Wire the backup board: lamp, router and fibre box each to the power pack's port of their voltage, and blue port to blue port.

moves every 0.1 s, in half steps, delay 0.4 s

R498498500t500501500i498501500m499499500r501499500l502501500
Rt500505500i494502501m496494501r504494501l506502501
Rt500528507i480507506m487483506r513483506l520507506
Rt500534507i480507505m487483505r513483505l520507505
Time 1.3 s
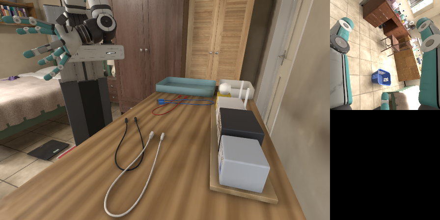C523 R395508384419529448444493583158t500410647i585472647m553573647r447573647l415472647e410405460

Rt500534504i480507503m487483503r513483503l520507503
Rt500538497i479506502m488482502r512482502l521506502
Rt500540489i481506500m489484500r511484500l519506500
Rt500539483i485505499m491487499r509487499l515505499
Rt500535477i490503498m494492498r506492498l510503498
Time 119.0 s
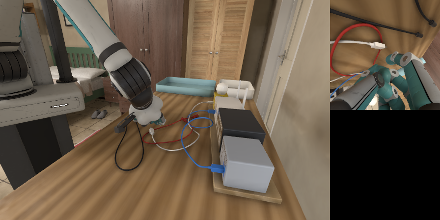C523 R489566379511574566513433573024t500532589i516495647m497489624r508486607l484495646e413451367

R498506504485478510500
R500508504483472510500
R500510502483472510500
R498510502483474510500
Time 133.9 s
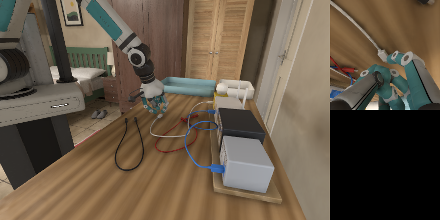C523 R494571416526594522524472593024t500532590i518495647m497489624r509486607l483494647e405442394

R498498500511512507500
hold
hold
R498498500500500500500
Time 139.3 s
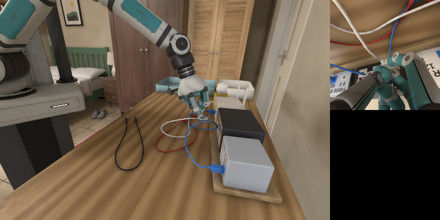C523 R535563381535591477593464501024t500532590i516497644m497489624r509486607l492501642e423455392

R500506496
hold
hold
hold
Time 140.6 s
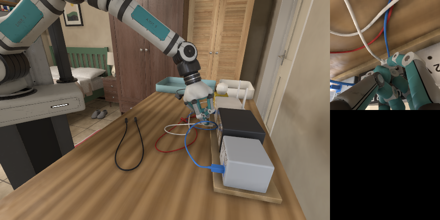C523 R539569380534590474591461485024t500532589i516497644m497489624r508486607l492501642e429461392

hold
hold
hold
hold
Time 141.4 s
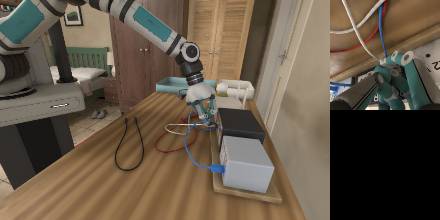C523 R541569380534591475591461484024t500532588i516495645m497489624r508486607l492502642e430463392

R496496500
hold
hold
hold
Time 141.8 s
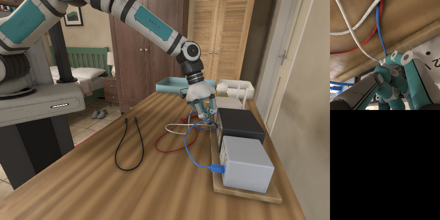C523 R541568380532591473589461477024t500532589i516493645m497489624r509486607l492504641e430463393

hold
hold
hold
Ri501503503l500496504
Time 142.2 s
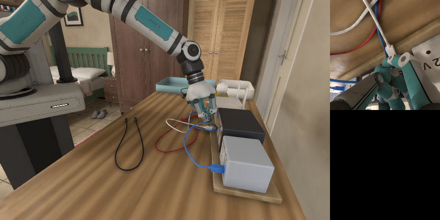C523 R541568380532591472589461476024t500532588i508494641m497488624r509486607l501504635e430463393

Ri512499505l485491510
Rl486492509
Ri508499503l487494507
Rl489496504
Ri501500501
hold
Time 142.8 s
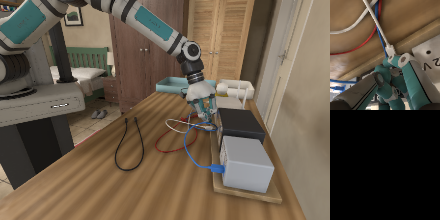C523 R541568380532591472589461476024t500532589i511495644m497488624r509486607l498501639e430463393

hold
hold
R497500508501506486500
R495500515499510472500
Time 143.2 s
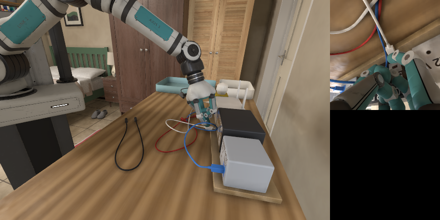C523 R541568380532591472589461476024t500532588i519494647m497488624r509486607l482494646e430463393

R492502517498512466500
R493502515500510466500
R493506513501510468500
R495506511501510472500
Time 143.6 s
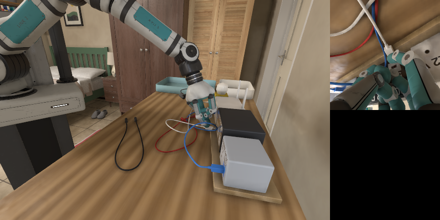C523 R541568381537588471586456473024t500532589i519494647m497488624r509486607l480494646e430462393

R495508509502508476500
R496506504500506478500
R498510504500504484500
R498514504501504490500
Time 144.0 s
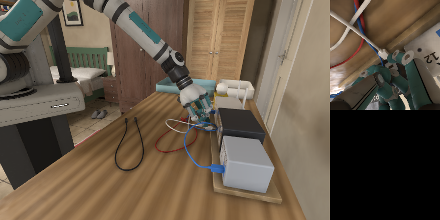C523 R540569384554577467570437467024t500532588i519494647m497488624r509486607l480494646e426458395

R500516502
R500516500
R498510500
hold
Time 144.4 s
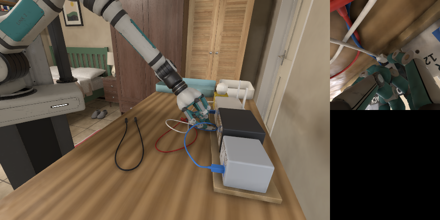C523 R541572385563570465560428465024t500532589i519494647m497488624r509486607l480494646e426459397

hold
hold
R500498498500496500500
R502498496500494500500
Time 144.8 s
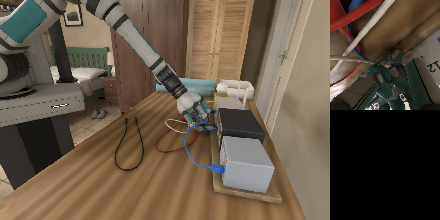C523 R541575385563569465559428464024t500532589i519494647m497488624r509486607l480494646e428461398

R502498496500496500500
R500500496500498500500i500500499
hold
Ri501501500
R498498500
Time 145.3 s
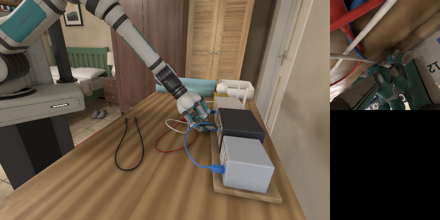C523 R541575385564569466560428465024t500532589i519494647m497488624r509486607l480494646e428461397

Ri502500501
Rl508503500
Ri492503500
Rl508503500
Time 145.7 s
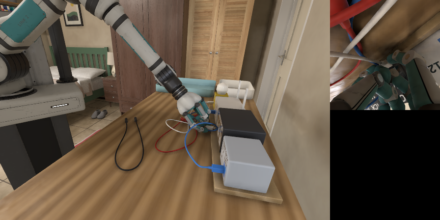C523 R541575384564569467560428466024t500532589i519494646m497488624r509486607l480494646e428461397

Ri492502499
Rl506501499
Rl510501497
Rl513502495
Rl516502493
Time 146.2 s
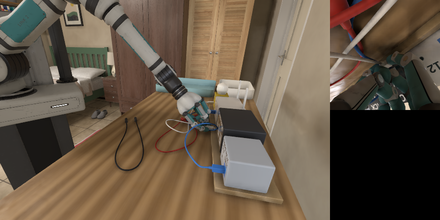C523 R541575385564569467560428466024t500532589i516496647m497488624r509486607l486496647e428461397

Rl517502490
Rl515500491
hold
hold
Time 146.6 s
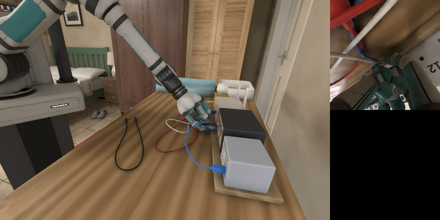C523 R541575384564569467560428466024t500532589i516496648m497488624r509486607l488497649e428461397

hold
hold
hold
hold
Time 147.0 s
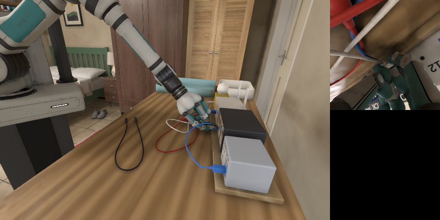C523 R541575384564569467560428466024t500532589i518496649m497488624r509486607l491498647e428461397

hold
R491490495505490506500
R485482490509482511500
R486478485511480511500
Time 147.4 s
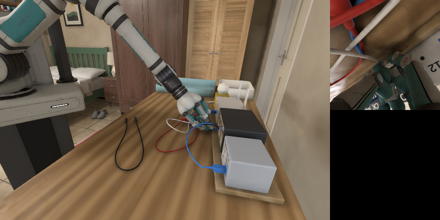C523 R541575384564569467560428466024t500532589i519496649m497488624r509486607l492497647e428461397

R491482487509482511500
R493488491507484511500
R495490492507486507500
R497490492507488505500
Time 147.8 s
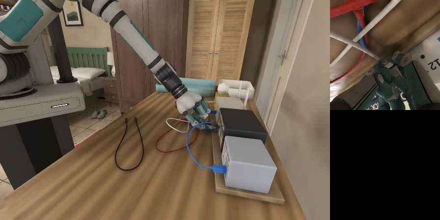C523 R541574384564572471564430467024t500532588i520496649m497488624r509486607l493497646e426458394

R497490490505490506500
R497490492505490508500
R499492492505490508500
R499492494505488506500
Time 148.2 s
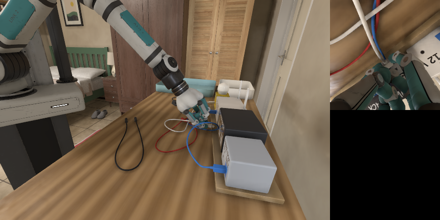C523 R539571382560578485573438472024t500532589i520496650m497488624r509486607l493497646e423455390

R499492494507488505500
R500492496
hold
hold
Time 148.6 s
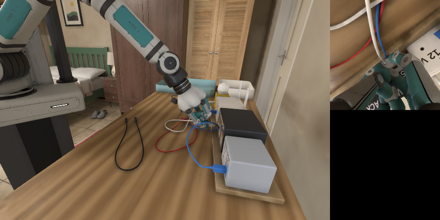C523 R539570380557582492578443475024t500532588i520496650m497488624r509486607l493496646e423455387

hold
Ri495499497l497501501
Ri486501497l494501502
Ri487501496l493501502
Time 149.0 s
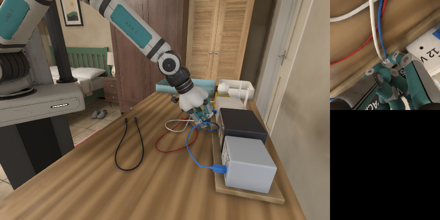C523 R539569379555583498581446478024t500532589i520496650m497488624r509486607l493496646e423455385

Ri489501497
Ri491501496l503500498
Ri492501497l509500496
Ri492501497l510500496
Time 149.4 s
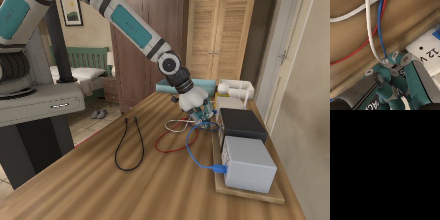C523 R539569379555583498581446478024t500532588i518495649m497488624r509486607l489497647e423455385

hold
hold
R501498508494500501500
R506498516486502499500
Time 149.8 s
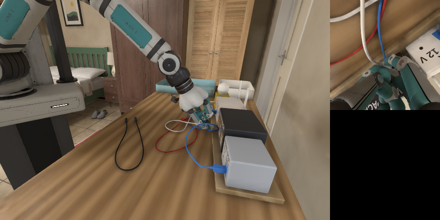C523 R539569379555583498581446478024t500532589i511496648m497488624r509486607l483497649e423455385

R508498515486504497500
R507496507488504497500
R504496502
hold
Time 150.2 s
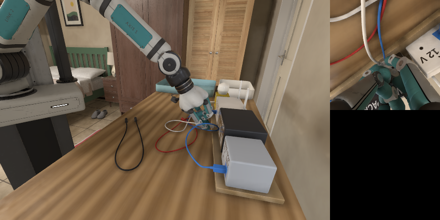C523 R540569380555583497581445478024t500532589i512496649m497488624r509486607l484497649e423455386

hold
R496498500
hold
R500496500
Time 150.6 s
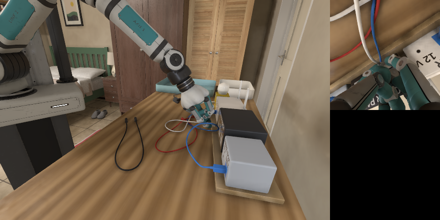C523 R542569382556582488580443482024t500532589i512496649m497488624r509486607l484497649e424456389

R502496500
R502498500
R502498500
R502500500
hold
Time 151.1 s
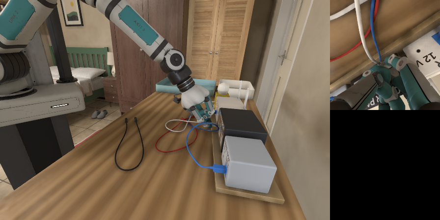C523 R542569381556582488580443482024t500532589i512496649m497488624r509486607l484497649e424456389

R500496500
R500490502
R500494498
R499500494
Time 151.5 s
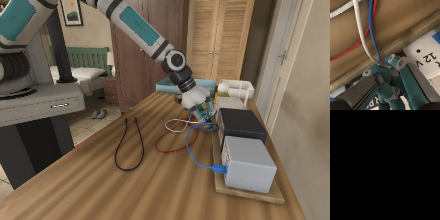C523 R543569381556582488580443482024t500532589i512496649m497488624r509486607l484496649e425457389

R500502500
R503498506
R500494502
R499494494
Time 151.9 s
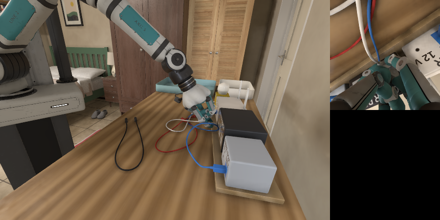C523 R543569381556582488580443482024t500532589i512495649m497488624r509486607l484496649e425457389

R500498496
R502504502
R502500502
hold
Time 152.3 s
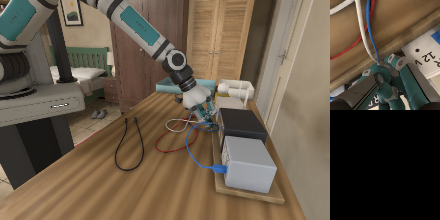C523 R543569381556582488580443481024t500532588i512495649m497488624r509486607l484495649e425457389

R500494498
hold
hold
R502500498
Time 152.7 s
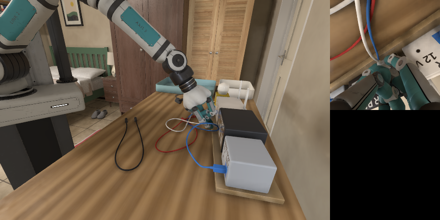C523 R543569381556582488580443481024t500532589i512495649m497488624r509486607l484495649e426458389

hold
R502494500
R502486502
R502492496
